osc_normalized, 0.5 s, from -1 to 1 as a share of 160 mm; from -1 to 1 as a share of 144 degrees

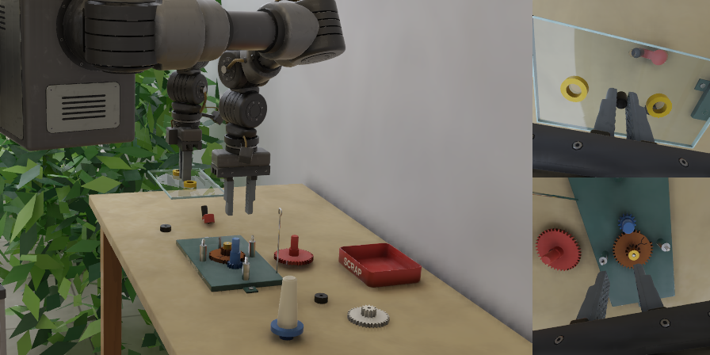R 453 5 120, 1 0 -100, -97 24 -1, 32. L 499 313 109, 0 0 -100, -25 -97 0, 13. Base. Camera -437 -1348 627, 56 79 -26, 82 -56 5

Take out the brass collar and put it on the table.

[-0.079, 0.040, -0.124, 0.000, 0.000, 0.000, 0.43, 0.000, 0.000, 0.000, 0.000, 0.000, 0.000, 1.00, 0.000, 0.000, 0.000]
